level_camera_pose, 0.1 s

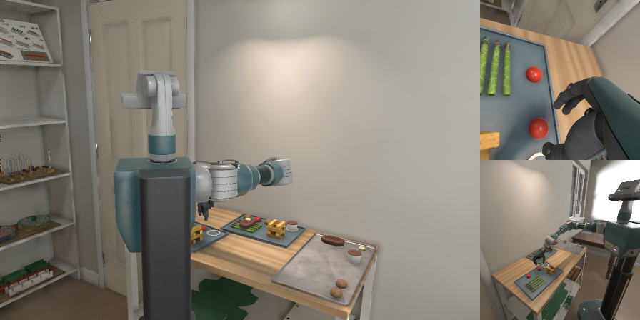R -151 610 1545, -2 100 -2, -36 1 93, 49, tips 14 14 125, 24 79 126, 6 79 125, -10 41 65, -21 39 59. Base. Camera 691, 1 22 98, 100 -3 0
R462652636498600498464501593049t500500500i500500500m500500500r500500500l500500500 B500500500

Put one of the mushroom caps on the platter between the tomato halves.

R476653625499600497474502596049i500499500r500499501
